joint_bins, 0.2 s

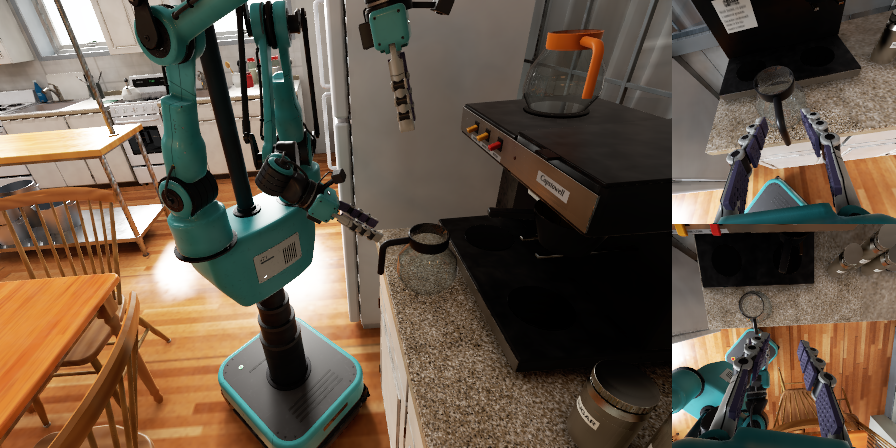R joints -22 14 71 2 78 -9, 537 29 483, 18 10 -98, 50 -86 0, 44. L joints -46 16 146 -54 92 92, 434 57 201, 55 59 -59, 73 -68 1, 51. Torso joints 248. Camera 864 -483 643, -61 60 -52, 73 68 -7

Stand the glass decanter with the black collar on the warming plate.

128 128 128 128 128 128 96 131 135 138 128 126 127 113 128
